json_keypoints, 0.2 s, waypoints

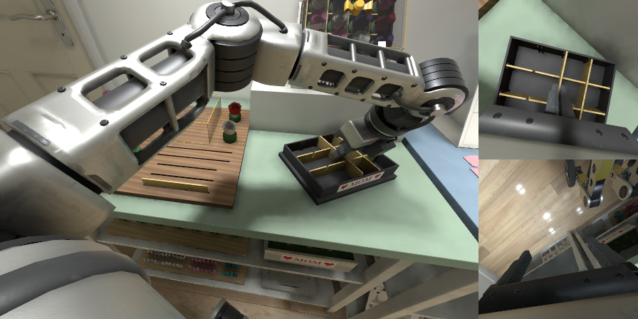R 221 -360 93, 0 0 -100, 0 100 0, 110. L 530 29 47, 26 33 -91, 79 -61 0, 2. Base. Head 32 42. Camera 110 44 346, 62 39 -68, 53 -85 0
{"right": {"points": [220.6, -360.0, 213.3, 220.6, -425.0, 93.2, 220.5, -295.0, 93.3]}, "left": {"points": [499.5, -10.9, 155.8, 539.0, 22.1, 46.8, 521.7, 35.6, 46.8]}, "base": [0.0, 0.0, 0.000], "head": [0.561, 0.741]}

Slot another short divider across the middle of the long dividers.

{"right": {"points": [221.4, -359.0, 213.5, 221.3, -424.0, 93.5, 221.3, -294.0, 93.6]}, "left": {"points": [499.0, -10.6, 149.3, 538.1, 22.7, 40.3, 522.5, 35.1, 40.3]}, "head": [0.558, 0.740]}
